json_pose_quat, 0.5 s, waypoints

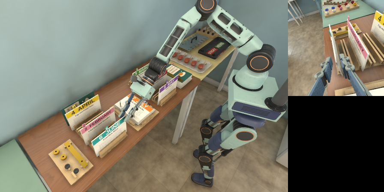R 563 405 130, 29 73 -61, 93 -37 0, 24. Base. Camera 317 851 744, 24 -68 -69, -94 -35 2
{"arm": {"position": [0.563, 0.405, 0.130], "rotation": [0.246, -0.744, -0.504, -0.363], "gripper": 0.024}, "base": [0.000, 0.000, 0.000]}

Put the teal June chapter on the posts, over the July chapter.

{"arm": {"position": [0.565, 0.407, 0.127], "rotation": [0.245, -0.745, -0.503, -0.364], "gripper": 0.000}}
